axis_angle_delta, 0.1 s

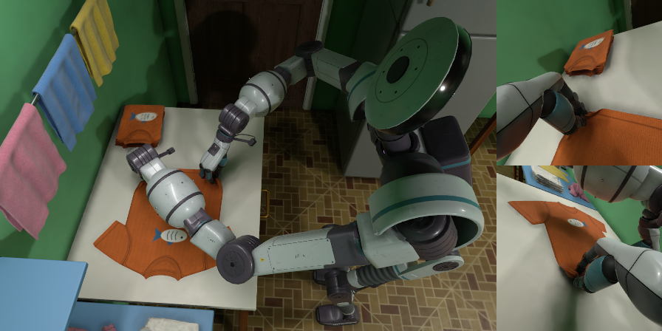R 609 -185 802, 1 0 -100, 72 69 1, 0, tips 22 54 153, 30 74 154, 5 66 155. L 878 -189 802, -1 -1 -100, -69 72 0, 0, tips 23 -41 153, 33 -58 154, 6 -55 152. Base. Camera 469 601 1963, 1 -59 -81, -100 -4 1

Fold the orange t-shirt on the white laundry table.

right position: -0.3 0.0 1.9; rotation: -0.20 0.98 0.04 0.2; thumb: 0.3 2.4 -1.1; index: -0.1 -1.5 -0.6; middle: 0.1 -1.0 -0.4
left position: 0.0 0.0 1.9; rotation: -0.61 -0.78 -0.14 0.2; thumb: 0.2 -2.6 -1.0; index: -0.4 1.5 -0.7; middle: 0.0 0.3 -0.2
base: 0.0 0.0 0.0
